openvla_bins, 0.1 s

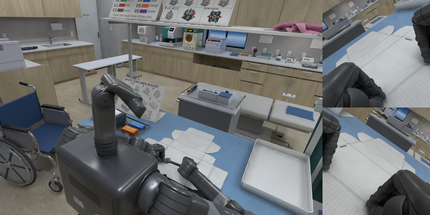R 118 349 1030, -11 74 67, 37 -59 72, 0, tips 14 45 122, 24 49 125, 4 48 125, -13 51 123, -27 49 109. L 3 310 1097, 23 85 47, -71 48 -52, 0, tips 14 -47 121, 23 -51 126, 4 -48 124, -13 -49 122, -27 -49 109. Base. Camera 788, 4 -89 -45

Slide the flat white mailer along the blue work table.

127 121 125 127 135 127 0 127 120 130 128 134 129 129 132 129 128 130 129 128 132 129 130 123 128 128 133 132 0 127 134 129 129 122 129 128 125 129 128 129 126 128 128 128 128 128 128
